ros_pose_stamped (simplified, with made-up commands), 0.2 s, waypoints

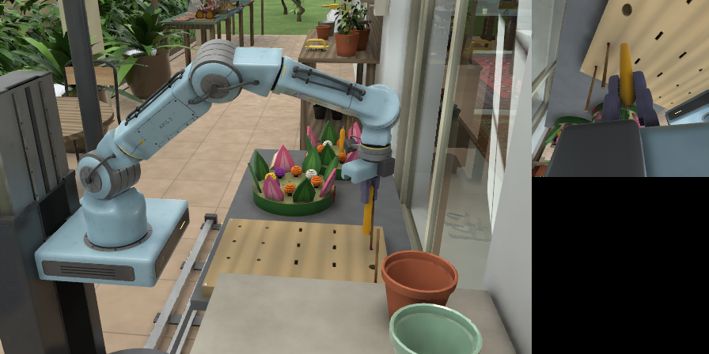R 672 -45 155, 0 0 -100, -71 -70 0, 15. Base. Camera 576 -1049 629, -12 91 -40, 99 13 -1
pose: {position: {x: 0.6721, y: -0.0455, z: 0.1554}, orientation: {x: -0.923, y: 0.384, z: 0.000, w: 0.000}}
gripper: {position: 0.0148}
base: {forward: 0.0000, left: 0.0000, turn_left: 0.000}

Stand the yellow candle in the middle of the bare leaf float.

pose: {position: {x: 0.6438, y: 0.0078, z: 0.1659}, orientation: {x: -0.924, y: 0.384, z: 0.001, w: 0.000}}
gripper: {position: 0.0128}
base: {forward: 0.0000, left: 0.0001, turn_left: 0.000}
